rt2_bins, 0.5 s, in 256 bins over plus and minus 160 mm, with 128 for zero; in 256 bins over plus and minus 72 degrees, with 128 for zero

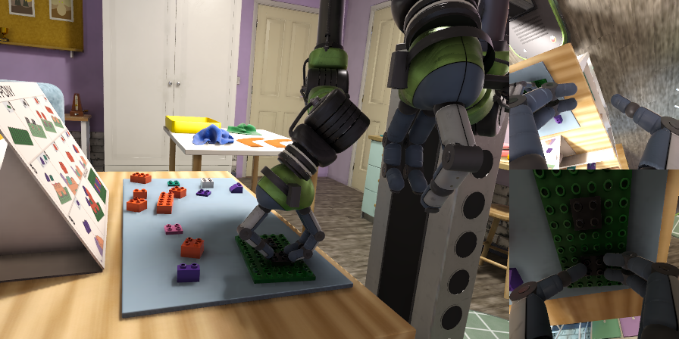R 383 181 22, 0 0 -100, -99 11 0, 21, tips 0 -18 128, 12 20 131, -12 20 131. L 356 409 190, 1 0 -100, 41 91 1, 44, tips 0 31 130, 12 -30 131, -12 -30 131. Base. Camera 617 661 278, -35 -91 -21, -94 34 7

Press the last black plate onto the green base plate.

0 129 128 132 128 128 128 242 128 128 128 128 128 128 128 128 128 128 128 128 128 128 128 168 128 128 128 128 128 128 128 128 128 128 128 128
